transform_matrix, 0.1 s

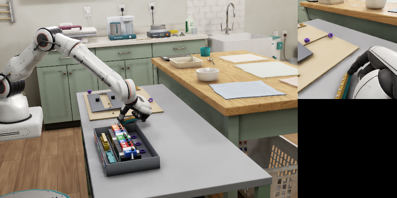R 611 -183 22, -25 52 -82, 90 43 0, 65, tips 20 8 176, 21 124 178, 9 64 89, -14 61 79, -31 59 72. Base. Camera 339 -1883 605, 20 94 -27, 97 -23 -5
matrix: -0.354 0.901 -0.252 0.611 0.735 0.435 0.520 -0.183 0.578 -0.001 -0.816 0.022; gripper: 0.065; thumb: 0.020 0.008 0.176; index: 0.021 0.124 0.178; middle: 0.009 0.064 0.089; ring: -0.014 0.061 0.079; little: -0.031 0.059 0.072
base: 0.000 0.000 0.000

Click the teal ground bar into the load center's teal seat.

matrix: -0.353 0.901 -0.252 0.613 0.737 0.434 0.518 -0.187 0.576 -0.002 -0.817 0.019; gripper: 0.050; thumb: 0.020 0.021 0.176; index: 0.023 0.113 0.178; ring: -0.015 0.061 0.079; little: -0.030 0.059 0.072
